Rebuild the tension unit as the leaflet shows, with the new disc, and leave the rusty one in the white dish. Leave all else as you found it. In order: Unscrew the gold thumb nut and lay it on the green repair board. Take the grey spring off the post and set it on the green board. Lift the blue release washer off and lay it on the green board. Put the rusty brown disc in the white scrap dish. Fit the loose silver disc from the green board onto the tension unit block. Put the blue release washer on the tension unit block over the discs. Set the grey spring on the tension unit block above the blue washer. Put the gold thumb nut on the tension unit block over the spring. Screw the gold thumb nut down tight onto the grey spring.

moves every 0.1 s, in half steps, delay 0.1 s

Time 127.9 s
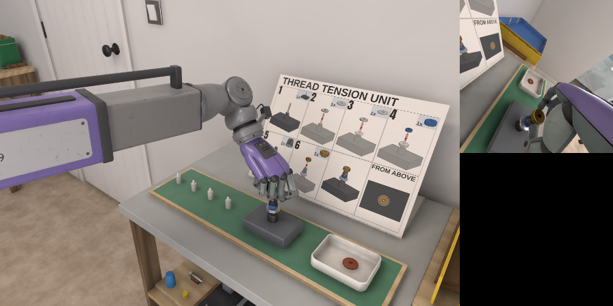C529 R522608398499600500581501441014t517524604i517571605m507535584r491531576l482532566e478555395

R502496497501366498500m500501503l500501504
R501496498502368497500l500501503
R501496498504376498500
R504496498503378499500
R504496498503382499500
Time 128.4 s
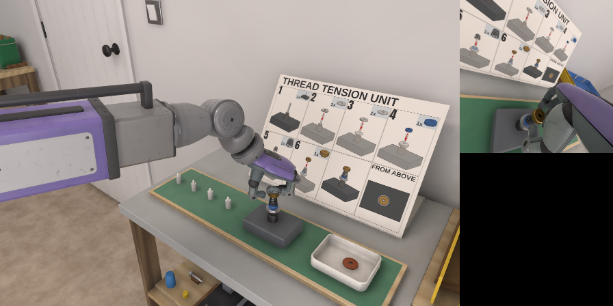C529 R522608398499600498590502543015t517524604i517571605m507536587r491531578l482532570e477555371

R504496500503382499500l500500501
R502498501503378499500
R503498502504370500500
R502496501503366502500
R501494503503364502500
